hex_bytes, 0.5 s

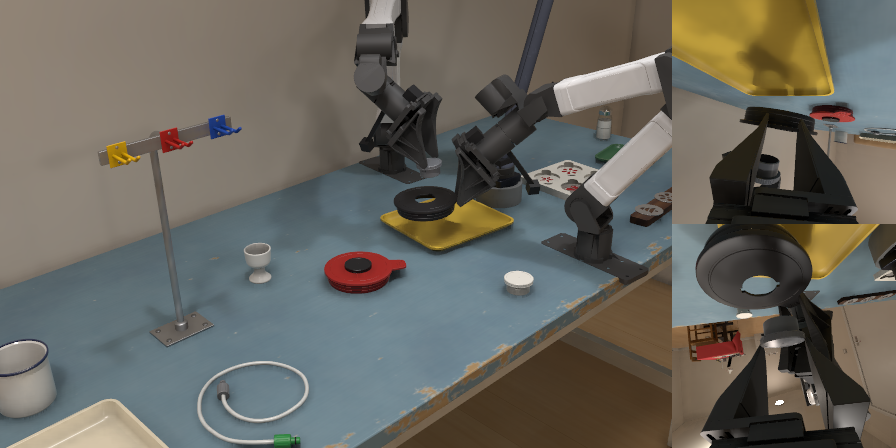R 152 523 1387, 70 61 -37, 50 -4 86, 49. L 218 602 1373, -76 65 3, -3 1 -100, 36. Camera 1489, -2 43 90, 100 5 0

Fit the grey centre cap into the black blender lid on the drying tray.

8717C28597C87DB8177C67FE7FD7FF800800800A7A
